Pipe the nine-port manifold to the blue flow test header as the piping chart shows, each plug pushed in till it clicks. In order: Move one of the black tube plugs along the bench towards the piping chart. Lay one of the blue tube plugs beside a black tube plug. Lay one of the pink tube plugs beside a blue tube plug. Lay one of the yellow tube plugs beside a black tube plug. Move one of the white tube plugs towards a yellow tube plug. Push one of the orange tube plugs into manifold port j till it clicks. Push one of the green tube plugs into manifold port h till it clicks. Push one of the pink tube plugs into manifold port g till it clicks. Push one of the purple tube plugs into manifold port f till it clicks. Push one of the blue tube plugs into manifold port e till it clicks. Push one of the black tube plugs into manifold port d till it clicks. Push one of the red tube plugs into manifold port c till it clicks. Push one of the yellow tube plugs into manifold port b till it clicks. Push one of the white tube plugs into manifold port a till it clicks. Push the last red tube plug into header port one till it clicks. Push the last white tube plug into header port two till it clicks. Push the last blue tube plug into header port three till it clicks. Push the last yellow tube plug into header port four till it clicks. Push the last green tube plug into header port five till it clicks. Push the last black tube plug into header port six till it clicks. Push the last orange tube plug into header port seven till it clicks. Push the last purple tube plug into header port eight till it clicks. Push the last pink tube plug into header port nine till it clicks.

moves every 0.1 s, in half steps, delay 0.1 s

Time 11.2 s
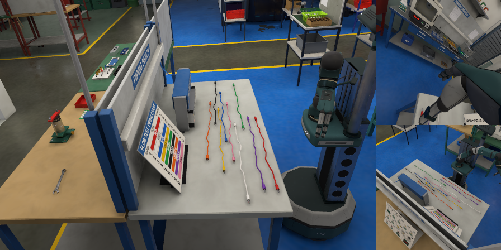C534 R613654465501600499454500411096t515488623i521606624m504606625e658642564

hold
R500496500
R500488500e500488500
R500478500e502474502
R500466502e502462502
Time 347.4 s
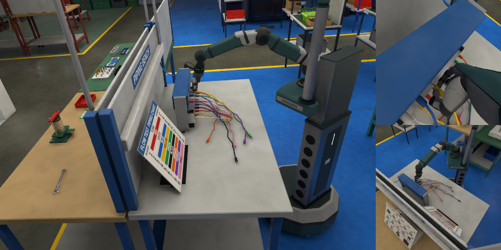C534 R491698636485580441491558581002t520534606i519557608m506546562e591618633

R490498501500500498500
R488498501i501491494
R488498501t501510496i501489493
R490498499t502513494i502487492
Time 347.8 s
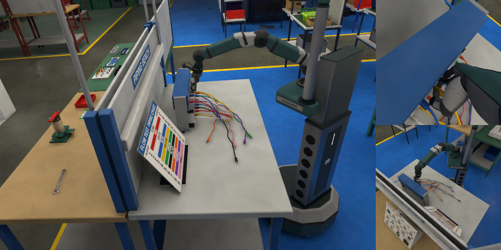C534 R490698636486580441492558581002t519534606i518557607m506546562e589621633

R492500499t502515493i503486491
Rt503517491i504484489
Rt503518489i504483487
hold
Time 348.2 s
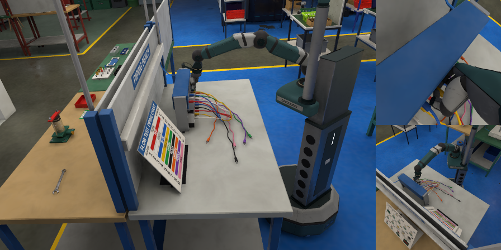C534 R489698636486580441492558581002t519534606i518557607m506546562e588622633

hold
R496496500i504483488
R496494500
R496494500
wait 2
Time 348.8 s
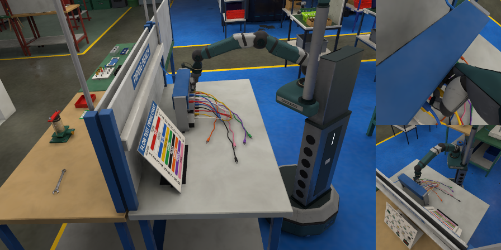C534 R489698636486580441492558581002t519535606i518557608m506546562e588622633

R494490500
R494488498
R494488498
R494488500
hold
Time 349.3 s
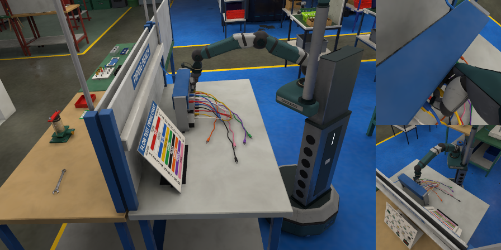C534 R489698636486580441493558581002t519535606i518558608m506546562e588623633

hold
R492488499
R488486499i505482486
R484486499
R480486499t501518488i504481487
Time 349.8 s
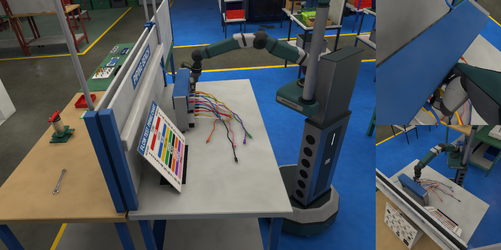C534 R488698636487580441493558581001t519536606i518559608m506546562e587624633

R480486499
R480486499
R478488499
R476488498
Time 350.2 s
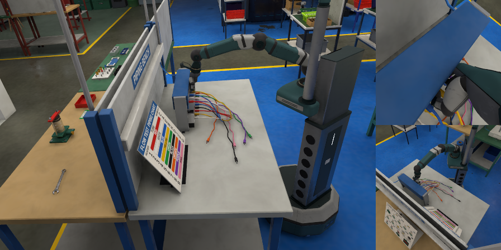C534 R487697636485580441494559581001t516536606i518559609m506546562e587625633

R476488498
R494504500500500500500
R496504500
hold
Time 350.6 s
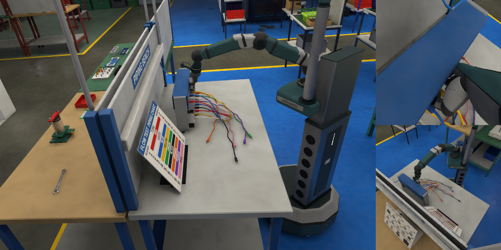C534 R487698636482579442496559581001t517536606i518559609m506546562e587624633

hold
hold
hold
R498500500t503516490i504482488
R502500498500496498500t501508496i501491495
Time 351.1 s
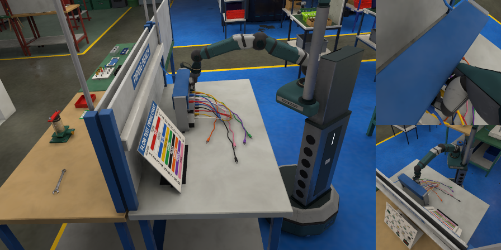C534 R487698636483579441495559581001t517536606i519559609m506546562e587624633

R508502497t500499500i500501500
R514502497t499497500i500503500
R520500497t499495501i500505500
R522500497t499496500i500504500
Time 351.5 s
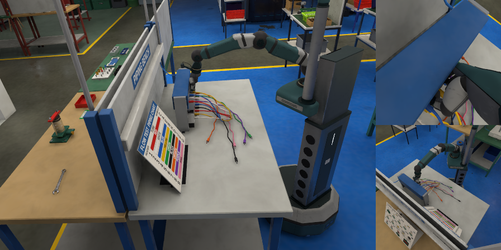C534 R488698636484579441495559581005t517534606i518561609m506546562e589621633

R514500499t500498500i500503500m500500501
R506498500m500499505
Ri500500499m500498507
Rm500498507
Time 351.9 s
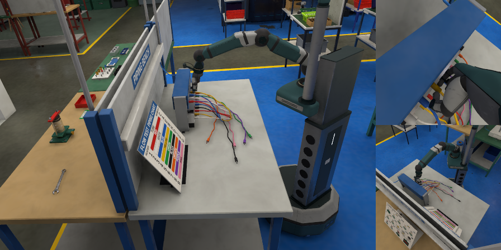C534 R491698635485580441494559581009t517531607i518564609m506545565e590619633

Rt500505500i500494499m500499508
R500502500m500500505
Ri500495500
Rt501498500i500499500
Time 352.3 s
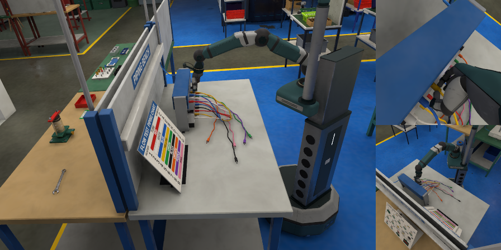C534 R491698635485580441495559581003t517534607i518560608m506543573e590619633

Rt501505496i501493496m500500499
Rt502513492i503487492m500500497
R500500498t503518489i504483489
Rt502517490i503483489m500500497
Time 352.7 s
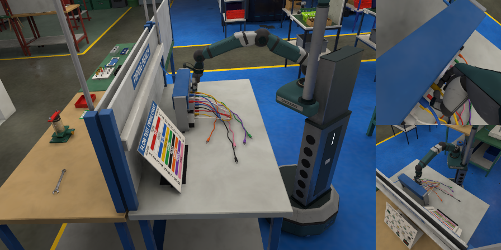C534 R491698635485580441495559581001t518535605i520559608m507543572e590619633

R494500500t502518490i503481488m500500497
R492502499t502518489m500500497
R488502501m500500497
R484500499i504482488m500500497
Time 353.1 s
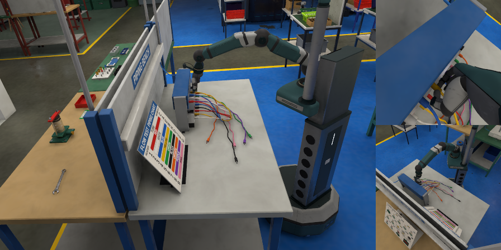C534 R491699635485579441495559581000t517535606i518558608m507543568e589621633

R482500499
R482500499m500500497
hold
hold
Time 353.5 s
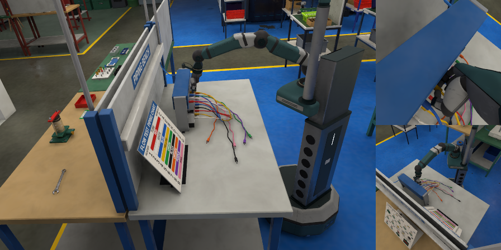C534 R489699635485579441495559581000t516536605i518558608m507543565e588622633

Rm500501499
hold
Rt503514492i503485491
Rt501505498i501495498
R496498500t500499500i500501500m500499501
R501484510500500500500t500496501i499503500
R511464521500502500500t500495501i499505499
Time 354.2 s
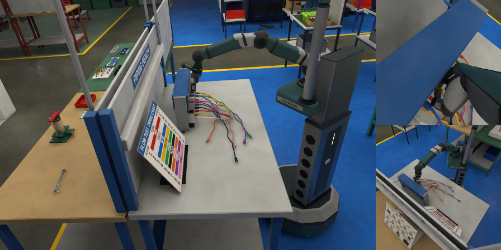C534 R489698636484579441495559581002t516535606i518560608m507544564e589621633

R529438522t500491500i499510499m500500504
R543424511500498502500i499508500m500500506
R550444475502486506500t501496500m500500506
R550474439505474510500i500501500m500500506
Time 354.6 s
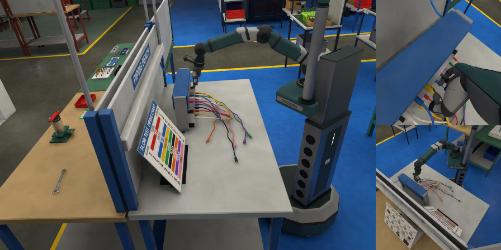C534 R495686638483580442494558581015t516526606i517569607m507543569e597609633

R549492421505466510500
R549496419507464512500
R549500423507464512500
R551500425507464512500m500500501
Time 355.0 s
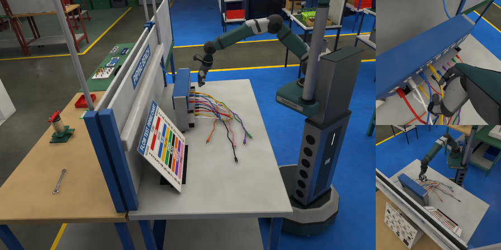C534 R506684623490581442469553579015t517526606i517569607m507543573e609598626

R553500427507464512500
R557498430507464512500
R559498432507466512500
R558500434507466514500
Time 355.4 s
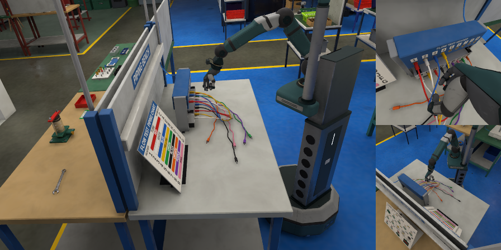C534 R517684608497583445445545570015t517526606i517569607m507543574e619591622

R560500436507466514500
R562500438507466514500
R564498440507466514500
R566498442509464515500
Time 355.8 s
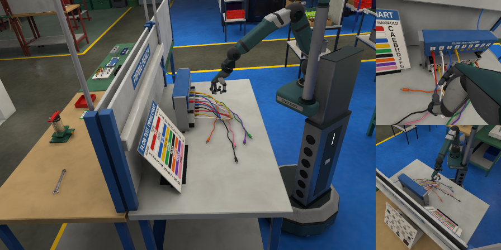C534 R530684596501586449424534556015t517526606i517569607m507543574e631586620

R566498446509466515500
R568500448507466514500
R569504450507466514500
R569508454509466515500
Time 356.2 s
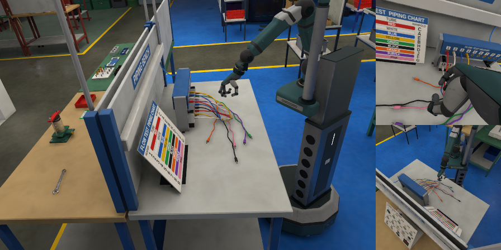C534 R544684586503590456409521537015t517526606i517569607m507543574e642582619

R571516457509466517500
R571528461507468516500
R568552464507470516500
R562574470507472514500
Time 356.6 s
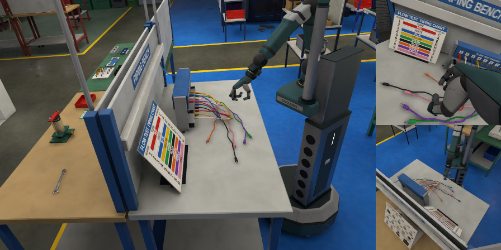C534 R558689578501593462401508515015t517526606i517569607m507543574e648581619

R548594477505478510500
R531606484502486506500
R517610491500494504500
R508610497
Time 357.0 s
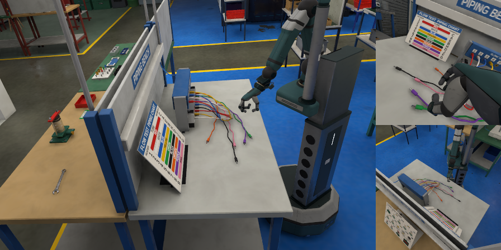C534 R567709575500594466400500502015t517526606i517569607m507543574e633586612

R502598498
R500584500500500500500
R500564500
R502546502
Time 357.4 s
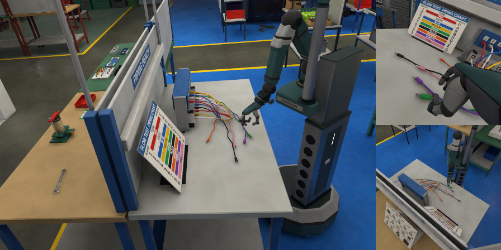C534 R567729574500594466400500501015t517526606i517569607m507543574e615596604

R502522502
hold
R500500500
hold
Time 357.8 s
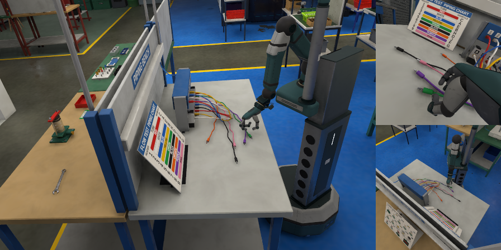C534 R567733574499594465400500501015t517526606i517569607m507543574e612599603

R498502498t500505500i500495500
R497508488498498500500
R497516478
R497526478498498500500t501502499i501497499m500500499
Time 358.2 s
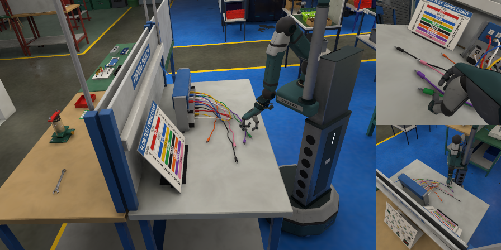C534 R567734573500594465400500500009t517530606i518565607m507543574e611600601

R499530486t500501500i500499500m499500500
R498526494t500502498i501495498m500500499
R500520498500500500500t500500501i500500501m500500501
R502512500t500503499i500496499m500500499
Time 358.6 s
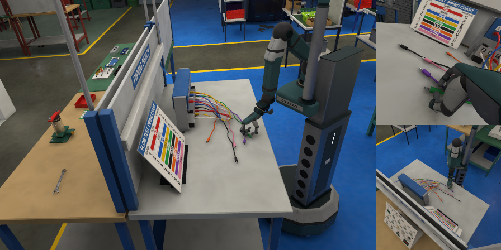C534 R566740570500593464400500500005t517532605i518561606m506543574e607605598

R502508500t500499501i499502501m500500501
hold
Ri499503502
hold
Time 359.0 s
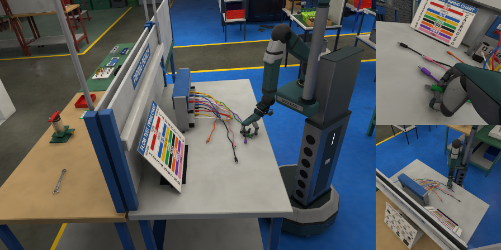C534 R567741570500593464400500499006t517532606i518562606m506543574e606606598

Ri499503502
Rt500505500i500497502
Ri500496501
Ri500496501
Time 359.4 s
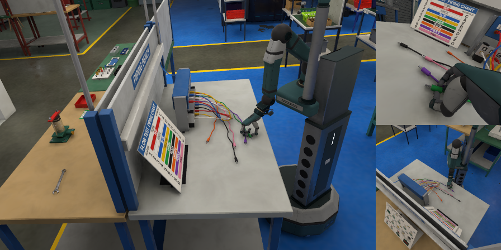C534 R567741570500593464400499499004t517533606i518561608m506543574e606606598

Rt500499499i500499499
Rt501502498i501496498m500501498
Rt501505497i501493497m500500497
Rt501507497i501493497m500500497
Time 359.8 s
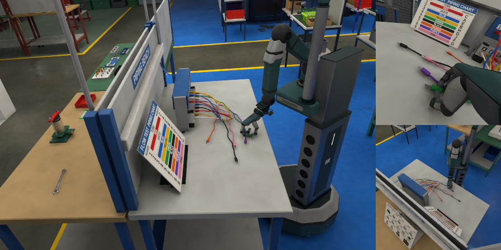C534 R566741570500593464400499500003t518534606i518559607m506544573e606606598

R502504498m500500497
R502506500m500500497
Rm500500497
Rm500500497
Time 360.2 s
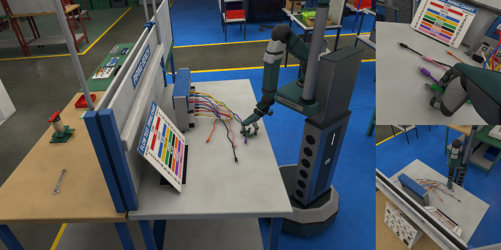C534 R566741570500593464400499500001t518535606i518559607m507543569e606606598

hold
Ri501494498m500500497
R502500498t500508496i501492497m500500497
R502482498t501514492i502486493m500501498
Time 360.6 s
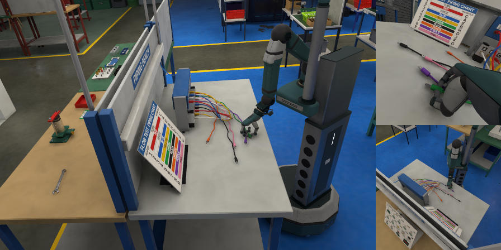C534 R566741570500593464400499499001t518535606i518559607m507543565e606606598

R502458500t502519488i504482489m500501498
R502428500t502520488
R502408500m500501499
R500394498i503482488
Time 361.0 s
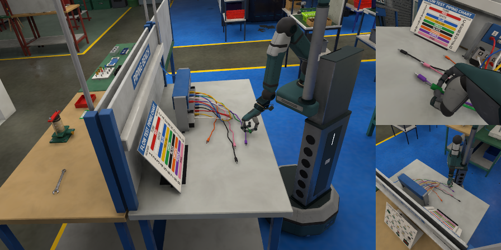C534 R567728570500593464400500500000t518536605i519558607m507545563e617595603

R500392500
R498392502500502498500
R492394503500504496500
R479398511498510494500
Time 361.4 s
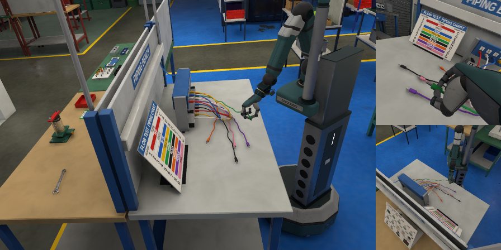C534 R566705571501593464400501501001t518536606i518558608m507545563e638584614

R467404518495518490500
R456422527493526486500
R450444535493530484500
R447464539493530484500
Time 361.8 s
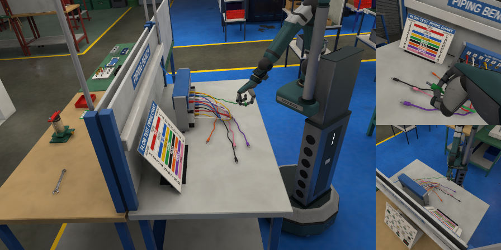C534 R558688575503591459402511518001t518536606i518558608m507545563e647581619

R447478541493532484500
R447488545493532484500
R449494549493532486500
R451500551493532486500
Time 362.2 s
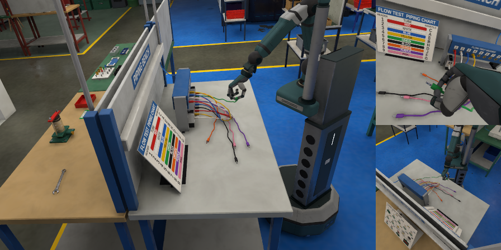C534 R547685583503588453411524538001t518536606i518558608m507545563e642582619

R450502553493534486500
R452502555493534486500
R454502555493532486500
R456502557493532488500
